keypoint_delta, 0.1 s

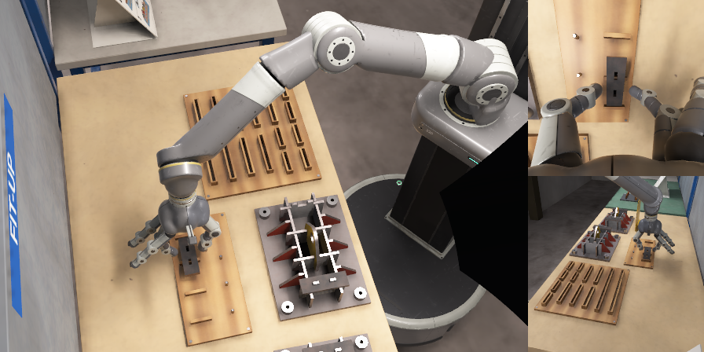R -140 1422 681, 0 98 -19, -97 -4 -22, 46, tips 0 -36 176, 30 124 157, 0 34 178, -30 123 158. Base. Camera 1477, 2 85 53, 100 -3 0

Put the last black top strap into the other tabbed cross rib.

R499503500505500502497500500t500500500i500500500m500500500r500502499 B500500500
